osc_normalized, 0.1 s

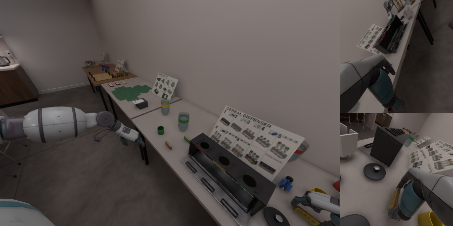R 588 -463 34, -1 0 -100, 52 85 0, 43, tips 21 14 153, 22 99 155, 8 56 78. L 558 438 110, 21 7 -97, -31 95 1, 59, tips 21 -3 153, 21 -112 154, 9 -54 93. Base. Camera 195 35 687, 76 33 -56, 39 -92 0

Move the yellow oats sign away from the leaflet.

[-0.003, 0.003, -0.004, 0.000, 0.000, 0.000, 0.54, 0.000, 0.000, 0.000, 0.000, 0.000, 0.000, 0.000, 0.000, 0.000, 0.000, 0.000, 0.000, 0.000, 0.000, 0.000, 0.00, 0.000, 0.000, 0.000, 0.000, 0.000, 0.000, 0.000, 0.000, 0.000, 0.000, 0.000, 0.000]
